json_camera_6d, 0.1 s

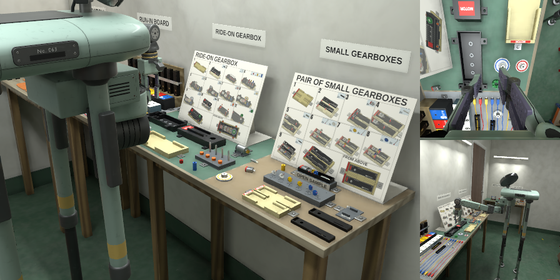R -234 -182 1765, 1 93 37, -76 25 -60, 34. Base. Camera 628, -1 -93 -37
{"arm": {"position": [-0.234, -0.182, 1.765], "rotation": [0.649, 0.278, -0.708, -0.761, 0.247, -0.600], "gripper": 0.034}, "base": [0.000, 0.000, 0.000]}

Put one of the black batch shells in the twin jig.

{"arm": {"position": [-0.234, -0.181, 1.766], "rotation": [0.649, 0.277, -0.709, -0.761, 0.247, -0.600], "gripper": 0.034}, "base": [0.003, 0.039, 0.001]}
